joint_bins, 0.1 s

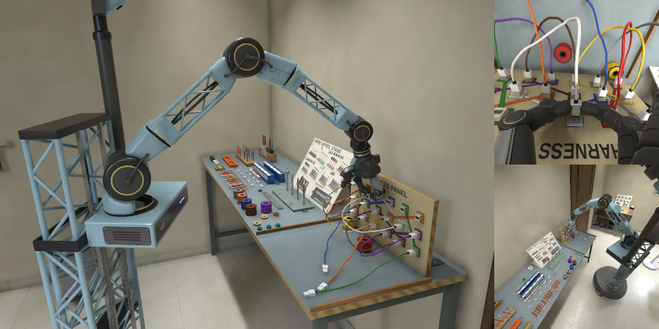R joints -25 45 -8 83 15 37 -107, 850 309 195, 24 16 -96, -45 89 4, 11, tips 0 -20 156, 30 126 155, 0 15 160, -30 127 155. Torso joints 565. Base. Camera 555 -997 719, -12 95 -29, 99 11 -4

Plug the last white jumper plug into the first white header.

128 129 128 127 128 129 128 0 128 128 128 128 128 128 128 128 128 128 128 128 128 128 128 128
